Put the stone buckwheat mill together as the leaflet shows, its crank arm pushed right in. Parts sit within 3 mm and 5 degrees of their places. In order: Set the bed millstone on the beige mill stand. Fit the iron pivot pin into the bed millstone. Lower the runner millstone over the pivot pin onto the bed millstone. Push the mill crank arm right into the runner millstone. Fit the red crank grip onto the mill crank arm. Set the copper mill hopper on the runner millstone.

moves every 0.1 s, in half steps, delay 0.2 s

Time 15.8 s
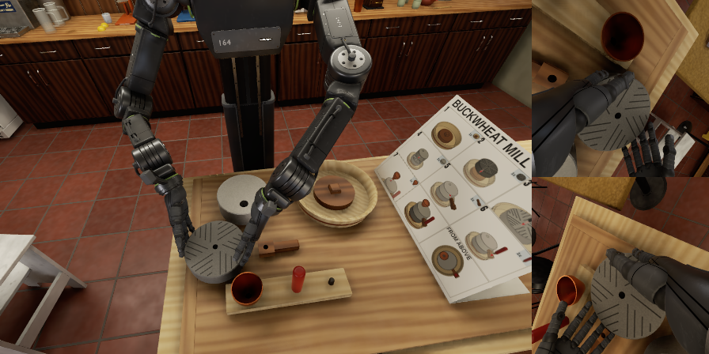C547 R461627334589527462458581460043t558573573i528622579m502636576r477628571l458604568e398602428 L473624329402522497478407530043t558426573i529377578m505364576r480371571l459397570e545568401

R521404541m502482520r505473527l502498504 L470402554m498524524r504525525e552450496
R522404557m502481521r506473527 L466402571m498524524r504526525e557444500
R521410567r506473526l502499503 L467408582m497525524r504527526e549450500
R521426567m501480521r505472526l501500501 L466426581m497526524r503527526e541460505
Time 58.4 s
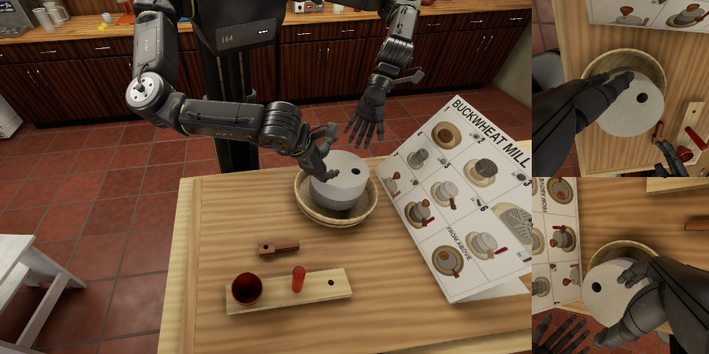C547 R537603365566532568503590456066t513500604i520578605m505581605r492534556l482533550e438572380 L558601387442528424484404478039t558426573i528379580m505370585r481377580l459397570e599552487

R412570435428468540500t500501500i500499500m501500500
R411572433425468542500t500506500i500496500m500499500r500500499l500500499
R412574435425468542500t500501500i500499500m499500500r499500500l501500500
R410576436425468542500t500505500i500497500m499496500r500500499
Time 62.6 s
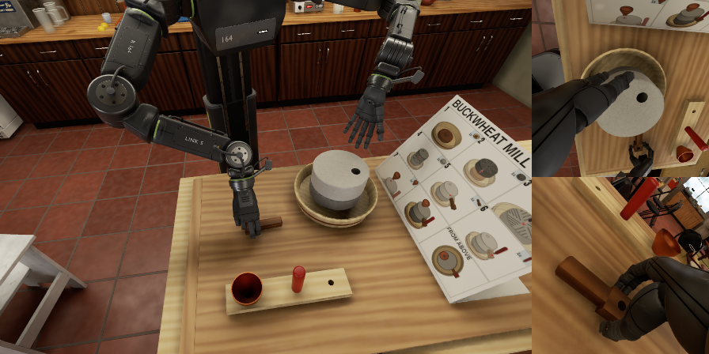C547 R488650350500600500519500402042t513512604i520566605m505566605r492534556l483533550e414574383 L558601387442528424484404478040t558426573i529378579m505369583r481377580l459397570e599552487

Rt500504500i500495500m500495500
Rt500504500i500495500m500495500
Rt500501500i500499500m500499500
Rt501515497i499494499m500494498r500500498l500500499
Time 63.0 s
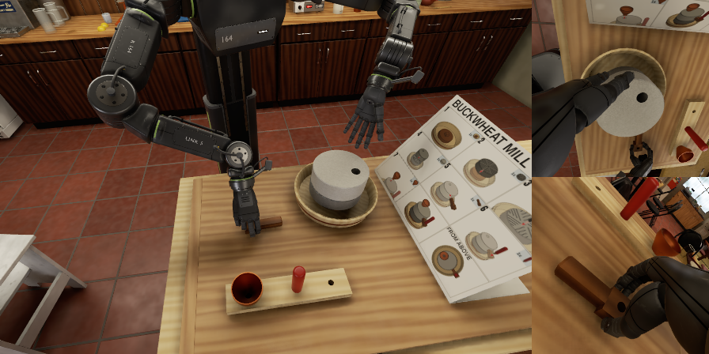C547 R488650350500600500519500402032t513516605i520561605m505560605r492534556l483533550e414574383 L558601387442528424484404478040t558426573i529378579m505369583r481377580l459397570e599552487

Rt502529491i498488496m499488495l500500498
Rt504537485i498482494m499483493r500500497
R499492503t504535486l501500498
R499482503t504536485i498480494m500481492r500500498l501500498
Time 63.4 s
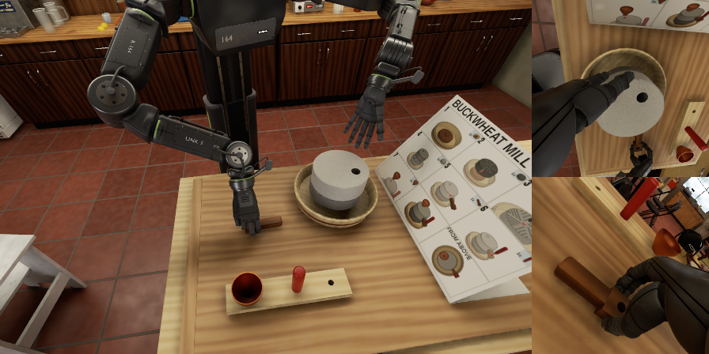C547 R488650350500600500519500402029t513518604i520559605m505559605r492534555l482533549e414574383 L558601387442528424484404478040t558426573i529378579m505369583r481377580l459397570e599552487

R502462511500502500500t504535485r500500498
R507448522500508500500r500500498l500500498
R519442545500516500500e512488490
R531446568500524500500r500500498l500500498e535488485
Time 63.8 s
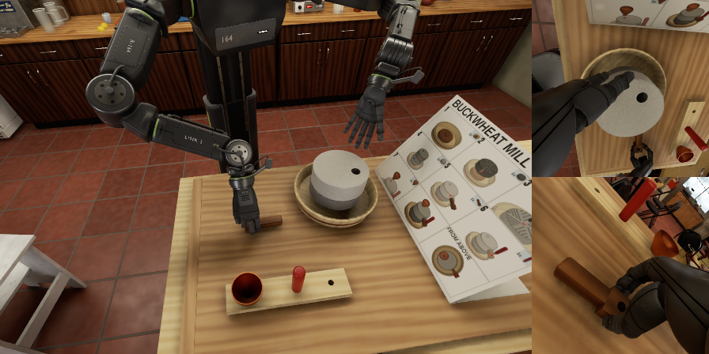C547 R488648351500600500519500402028t513518604i519559605m507559605r492534552l483533547e414573383 L558601387442528424484404478040t558426573i529378579m505369583r481377580l459397570e599552487

R545452587502530499500e581434456
R551452600502536499500r500500498l500501498e640366438
R549448604501540502500e687322444 L499500503
R542442608499546506500e710310474
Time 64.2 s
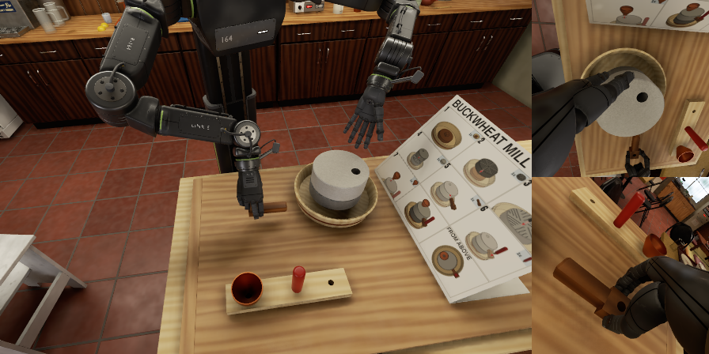C547 R492640360501600501508501400028t513518604i519559605m507559605r492533550l482533545e418570380 L558601387442528424484404478040t558426573i529378579m505369583r481377580l459397570e599553487

R540438612497550507500r500501499l500501499e718326517 Le499504498
R543438617497552507500e705356549
R547442617498552504500e684388571
R547466593499542503500e640436568
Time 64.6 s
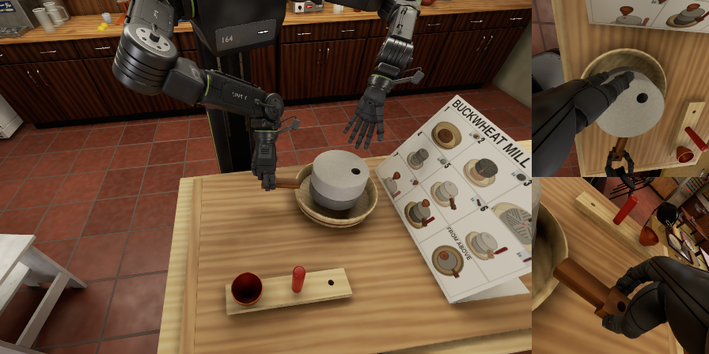C547 R501632377502600502487502401028t513519604i519559605m507559605r492534548l482534543e447544374 L559601387442528424484404478040t558426573i529378579m505369583r481377580l459397570e599553487

R544496562499530503500m497481492r499501499l500501500e597482553
R530512533
R516512514
hold
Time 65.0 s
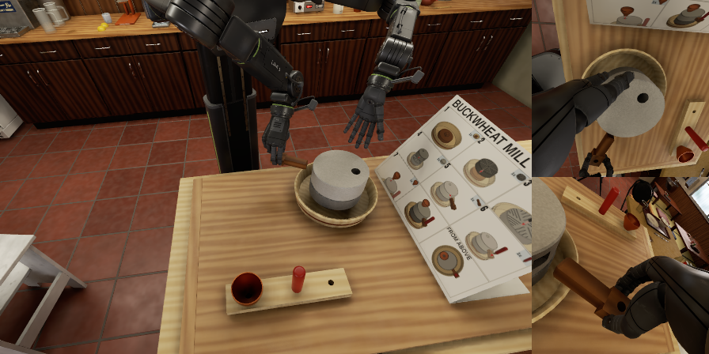C547 R508626393500600500464500407028t513519604i519559605m506559605r492534548l482535543e471531384 L559601388442528424484404478040t558426573i529378579m505369583r481377580l459397570e599553487

hold
hold
R502500499500498496500m501483493r500501500
R504500495499494494500
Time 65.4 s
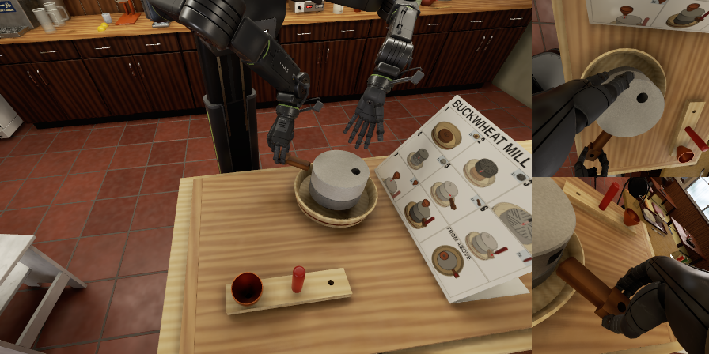C547 R510628394500600500461500408028t513518604i519559606m504558605r491535547l482535543e475532386 L558601387442528424484404478040t558426573i529378579m505369583r481377580l459397570e599553487

R505500492497492492500e492504495
R502500492497492492500e491504494 Le501496497
R501500494497494495500
hold
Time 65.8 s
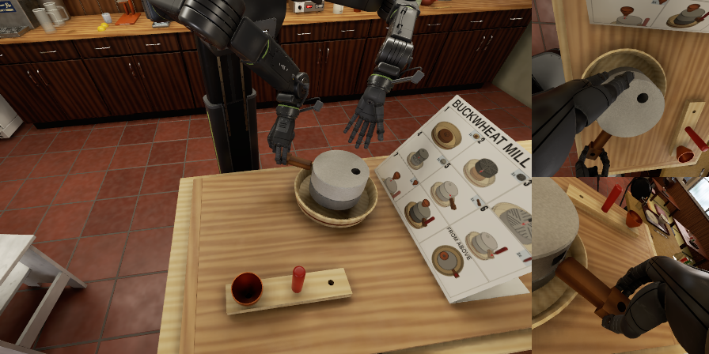C547 R511628394502600500463501407028t513518604i519559606m505559605r491536547l482535543e474532386 L559601388442528423484404478040t558426573i529378579m505369583r481377580l459397570e599553487

hold
hold
hold
R497498499
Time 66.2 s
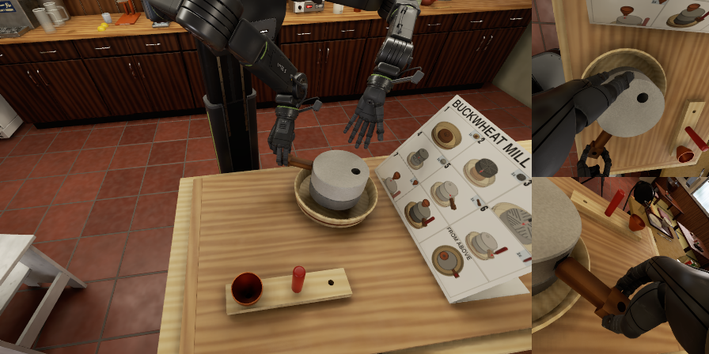C547 R512628393504600499465500406028t513518604i519559606m505559605r491536547l482535543e474533386 L558601388442528424484404478040t558426573i529378579m505369583r481377580l459397570e599552487

R497498499500502500500
R496498498
hold
R499498498500502500500
R503498498
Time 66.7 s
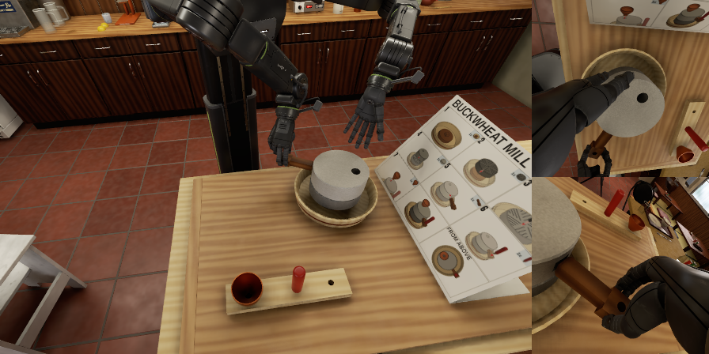C547 R512628393504600499465500406028t513518604i519559606m505559605r491536547l482535543e473533386 L558601388442528424484404478040t558426573i529378579m505369583r481377580l459397570e599552487

R508498497
R510498496
R511498495
R511498495
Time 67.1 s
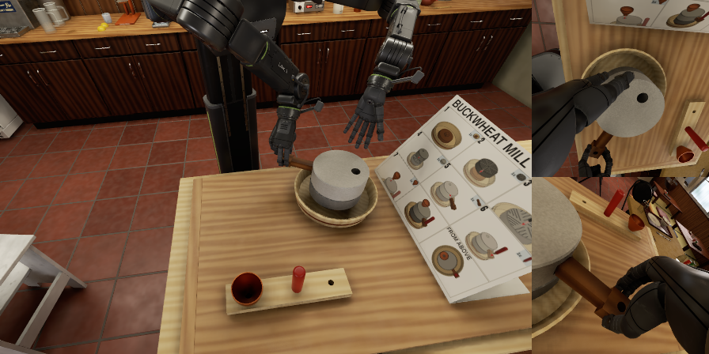C547 R513628392504600499464500407028t513518604i519559606m505559605r491536547l482535543e474533386 L558601388442528424484404478040t558426573i529378579m505369583r481377580l459397570e599552487

R513498494
R511498495t502535485
R511498495
R511500495
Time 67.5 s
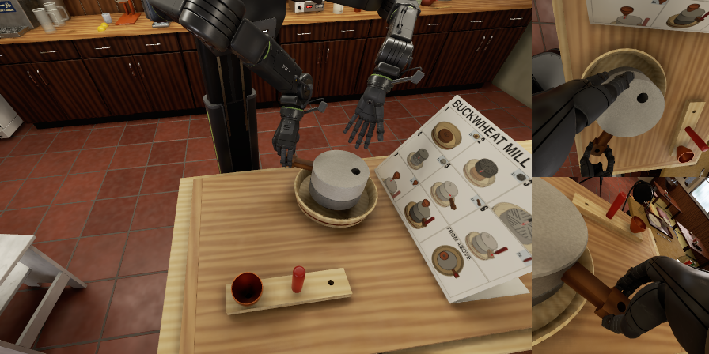C547 R515628391504600499464500407028t513518604i519559606m505559605r491536547l482535543e474533386 L558601388442528423484404478040t558426573i529378579m505369583r481377580l459397570e599552487

R511500495
R511500495e499514498
R511498495e499512498
R510498494e504508502
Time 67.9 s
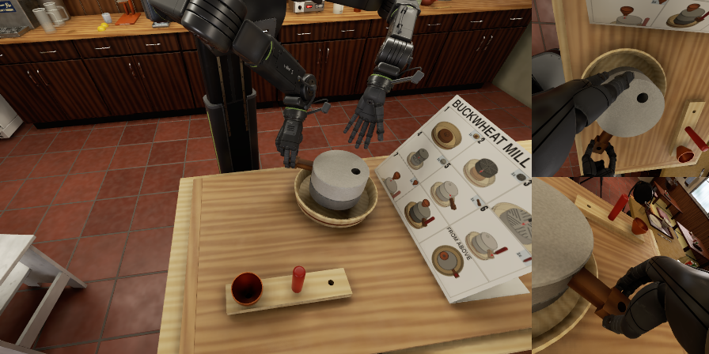C547 R517628390504600499464500407028t512519604i519559606m505559605r491536547l482535543e475534387 L558601387442528424484404478040t558426573i529378579m505369583r481377580l459397570e599552487

R511498495e508506505
R513498494e508506505
R513498494e504506502
R511498495e504506502
